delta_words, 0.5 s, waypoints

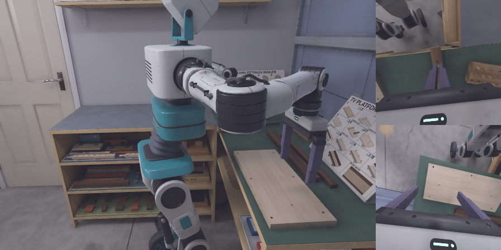R 315 371 602, 0 100 0, -12 0 99, 128. L 227 463 1279, 0 100 0, -6 0 100, 6. Base. Camera 542, -1 36 93, 100 2 0

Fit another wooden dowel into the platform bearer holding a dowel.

R right 0 L left 4 down 7 near 3 tipaway 0 close 6 B500500500
